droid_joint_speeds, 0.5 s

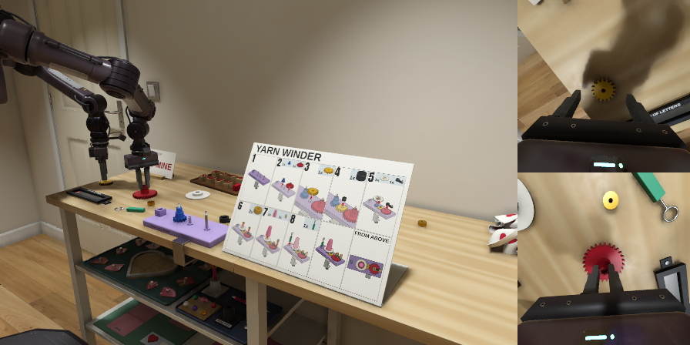R joints 64 34 -93 75 -67 -16 56, 494 -188 42, 0 0 -100, -95 31 0, 15. L joints 80 10 -123 70 -55 2 118, 499 67 43, 0 0 -100, -57 -82 0, 84. Torso joints 853. Base. Camera -365 -1321 482, 78 56 -28, 58 -82 -2

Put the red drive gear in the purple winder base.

[0.09, 0.57, 0.14, 0.50, -0.19, 0.06, 0.03, 0.92, 0.00, 0.00, 0.00, 0.00, 0.00, 0.00, 0.00, 0.24, 0.000, 0.000, 0.000, 0.000]
